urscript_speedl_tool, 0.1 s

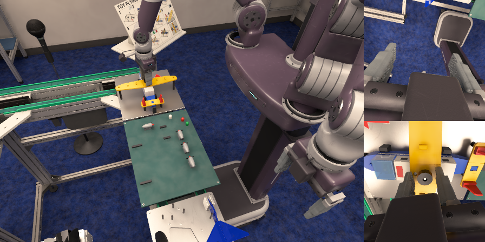R -136 660 826, 0 100 1, 51 1 -86, 39. L 256 451 215, 0 100 0, -32 0 95, 94. Base. Camera 1685, 2 75 66, 100 -3 0

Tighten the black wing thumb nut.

speedl(in_tool([-0.001, -0.004, 0.002, 0.00, 0.00, 0.00]), a=5) # right
rq_move(153) # right
speedl(in_tool([0.000, 0.000, 0.000, 0.00, 0.00, 0.00]), a=5) # left
rq_move(0) # left
set_base([0.000, 0.000, 0.00])
